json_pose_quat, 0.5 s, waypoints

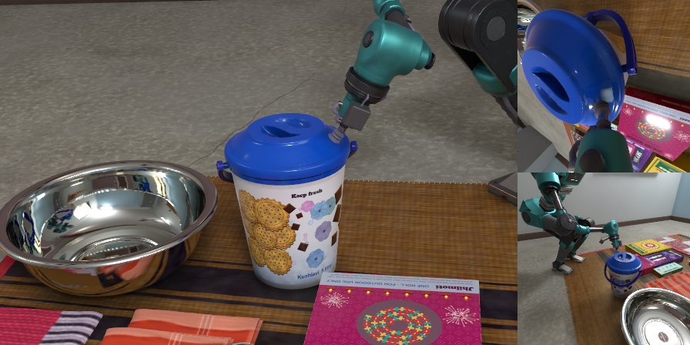R 507 -100 246, 35 -32 -88, -78 43 -46, 0. Camera 1225 867 775, -46 -78 -43, -84 54 -7
{"arm": {"position": [0.507, -0.100, 0.246], "rotation": [0.075, -0.483, 0.842, -0.230], "gripper": 0.000}}

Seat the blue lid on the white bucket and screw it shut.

{"arm": {"position": [0.514, -0.101, 0.231], "rotation": [0.059, -0.434, 0.868, -0.236]}}
